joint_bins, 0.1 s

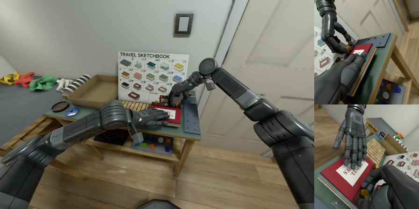R joints 89 24 -63 66 103 -82 -54, 590 -67 878, -1 5 -100, -4 100 5, 23, tips 15 28 124, 24 66 125, 6 66 125, -10 40 64, -22 40 58. L joints 66 41 -57 126 54 -72 26, 454 55 832, 9 -8 -99, -67 73 -12, 30, tips 56 -104 75, 27 -143 96, 5 -153 102, -18 -145 98, -40 -123 85. Torso joints 173. Base. Head 4 33. Camera 171 6 1259, 73 6 -68, 7 -100 -1

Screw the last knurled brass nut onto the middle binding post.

128 128 128 128 128 128 128 67 128 128 128 128 128 128 128 128 128 128 128 128 128 128 128 128 128 128 128 128 128 128 39 128 128 128 128 128 128 128 128 128 128 128 128 128 128 128 128 128 128 128 128 128
